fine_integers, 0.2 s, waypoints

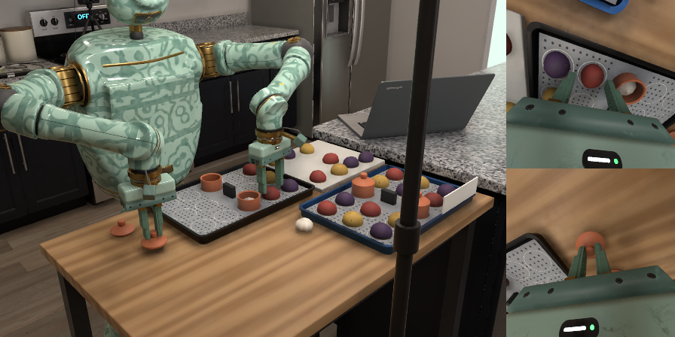R 501 -244 46, 0 0 -100, -20 -98 0, 17. L 512 101 50, 1 0 -100, 9 -100 0, 55. Base. Camera 1386 -701 596, -70 60 -39, 66 75 -3
50136,-24380,4622,-31233,3228,6,1660,51193,10108,5020,-31350,-1476,-118,5451,0,0,0

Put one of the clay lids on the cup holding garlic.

50309,-20793,6865,-31237,3229,10,1165,49063,12905,7868,-31361,-1202,-110,5451,-11,-4,0
